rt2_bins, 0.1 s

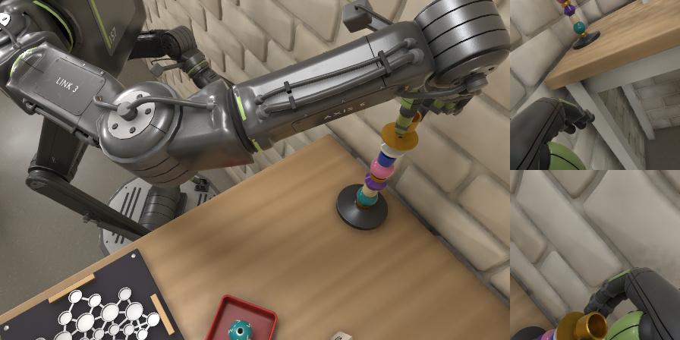R 620 -238 1169, -1 -1 -100, 54 84 -2, 23, tips 15 29 124, 23 67 125, 6 66 125, -10 43 56, -22 42 51. L 289 -7 862, 16 -28 -95, -87 41 -27, 96, tips 15 12 123, 21 -106 124, 4 -106 125, -13 -107 122, -28 -104 102. Base. Camera 434 -613 1553, -6 56 -83, 99 11 1

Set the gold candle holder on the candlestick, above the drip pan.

0 128 128 126 128 128 124 233 128 128 128 128 128 128 128 128 128 128 128 128 128 128 128 128 128 128 128 128 128 0 128 128 128 128 128 128 128 128 128 128 128 128 128 128 128 128 128 128
